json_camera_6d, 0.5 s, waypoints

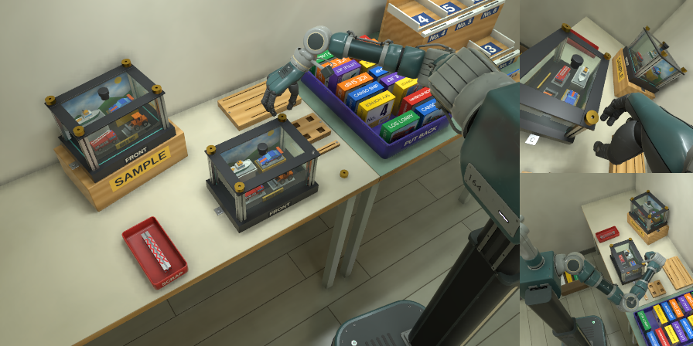R 62 -187 1374, 0 64 77, -93 28 -23, 35, tips 15 22 125, 24 72 125, 6 71 125, -10 40 66, -22 39 60. Base. Camera 1130, 0 -63 -78
{"arm": {"position": [0.062, -0.187, 1.374], "rotation": [0.362, 0.715, -0.598, -0.932, 0.276, -0.235], "gripper": 0.035, "thumb": [0.015, 0.022, 0.125], "index": [0.024, 0.072, 0.125], "middle": [0.006, 0.071, 0.125], "ring": [-0.010, 0.040, 0.066], "little": [-0.022, 0.039, 0.060]}, "base": [0.000, 0.000, 0.000]}

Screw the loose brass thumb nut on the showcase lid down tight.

{"arm": {"position": [0.064, -0.162, 1.354], "rotation": [0.585, 0.626, -0.516, -0.811, 0.448, -0.376], "gripper": 0.033, "thumb": [0.015, 0.022, 0.125], "index": [0.024, 0.071, 0.125], "middle": [0.006, 0.071, 0.125], "ring": [-0.010, 0.040, 0.065], "little": [-0.021, 0.039, 0.060]}, "base": [0.000, 0.000, 0.000]}
